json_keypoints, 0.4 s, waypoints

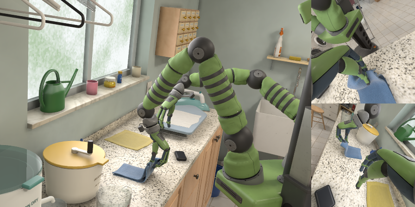R 508 343 177, -1 3 -100, -33 94 3, 36, tips 15 15 147, 23 67 143, 6 67 144. L 273 502 82, 10 12 -99, 66 74 15, 11, tips 14 -17 147, 22 -43 144, 7 -43 145. Camera -1034 1167 792, 86 -42 -28, -41 -91 11
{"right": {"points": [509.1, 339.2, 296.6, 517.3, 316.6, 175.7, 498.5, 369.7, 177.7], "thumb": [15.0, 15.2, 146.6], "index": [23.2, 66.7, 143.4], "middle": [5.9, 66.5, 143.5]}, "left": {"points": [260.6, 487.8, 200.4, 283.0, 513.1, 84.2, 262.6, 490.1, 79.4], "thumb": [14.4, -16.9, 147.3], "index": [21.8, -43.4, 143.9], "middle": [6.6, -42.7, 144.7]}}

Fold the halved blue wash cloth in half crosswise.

{"right": {"points": [509.5, 339.3, 296.2, 517.6, 316.8, 175.3, 498.8, 369.9, 177.3], "thumb": [15.2, 15.2, 146.7], "index": [23.2, 66.6, 143.5], "middle": [5.9, 66.2, 143.8]}, "left": {"points": [298.1, 537.7, 184.5, 317.3, 559.5, 67.6, 303.9, 544.9, 64.4], "thumb": [16.3, -41.1, 147.0], "index": [18.1, -27.6, 135.9], "middle": [5.4, -33.0, 139.2]}}
